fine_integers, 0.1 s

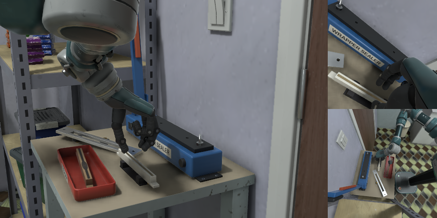R 485 -137 67, -1 0 -100, 99 -12 -1, 27, tips 15 26 124, 24 67 125, 6 68 126, -10 40 66, -21 40 59. Base. Camera 117 -815 350, 53 81 -26, 84 -55 -1
48498,-13727,6701,-23498,-20839,111,2662,1457,2611,12448,2377,6745,12522,642,6802,12554,-968,3993,6587,-2112,3956,5950,0,0,0

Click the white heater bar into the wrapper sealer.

48602,-13826,5944,-23396,-20932,112,2648,1470,2593,12451,2375,6751,12520,639,6757,12481,-972,3984,6576,-2089,3958,5964,1,4,-1
